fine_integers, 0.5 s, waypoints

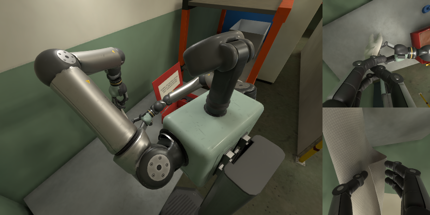R 497 102 237, -2 94 -33, -100 -2 0, 40, tips 0 -29 145, 23 28 147, 0 28 146, -23 28 146. L 534 120 442, 0 0 -100, -17 -99 0, 0, tips 0 -6 140, 23 12 140, 0 -17 152, -23 6 140. Base. Camera -103 337 1016, 57 -45 -69, -63 -78 -1
49665,10167,23673,-14749,14436,10448,4003,0,-2928,14504,2303,2798,14673,0,2845,14637,-2303,2795,14635,53391,11974,44211,-31300,2652,32,0,0,-646,14037,2303,1245,14006,0,-1666,15173,-2303,626,14026,0,0,0

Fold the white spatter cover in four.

49613,12540,22906,-14739,14454,10423,4069,0,-2971,14512,2303,2797,14679,0,2820,14630,-2303,2833,14653,53422,12012,44216,-31293,2658,29,0,0,-2048,12978,2303,1257,14007,0,1437,13790,-2303,653,14008,-9,-15,-2
